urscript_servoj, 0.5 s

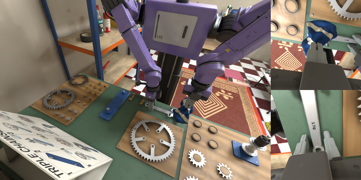R joints 111 -5 39 110 -75 -31 17, 341 12 11, -1 15 -99, 100 5 0, 36. L joints 141 30 24 127 -44 -51 69, 372 177 144, -10 0 -99, 1 -100 0, 3. Torso joints 817. Base. Camera 840 99 546, -70 -28 -65, -43 90 8
servoj([1.9368, -0.0851, 0.6794, 1.9121, -1.3167, -0.5409, 0.2901]) # right
rq_move(157) # right
servoj([2.4574, 0.5158, 0.4102, 2.2191, -0.7656, -0.8975, 1.1964]) # left
rq_move(247) # left
set_torso([0.817])
set_base([0.000, 0.000, 0.0000])

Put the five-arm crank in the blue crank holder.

servoj([2.0173, -0.1400, 0.8219, 1.8611, -1.0289, -0.7734, 0.2501]) # right
rq_move(65) # right
servoj([2.2139, 0.3588, 0.5825, 1.7163, -0.5915, -1.0563, 1.0791]) # left
rq_move(241) # left
set_base([0.000, 0.000, 0.0003])
